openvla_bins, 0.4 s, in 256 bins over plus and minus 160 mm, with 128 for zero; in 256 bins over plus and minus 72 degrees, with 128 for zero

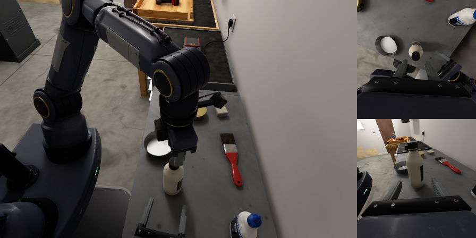R -30 236 498, 17 -53 83, 98 18 -8, 80. L -8 79 455, -5 66 75, 28 73 -63, 48. Camera 619, 6 -66 -75

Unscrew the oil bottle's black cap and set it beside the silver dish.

128 128 128 128 128 128 185 129 129 127 128 130 130 112
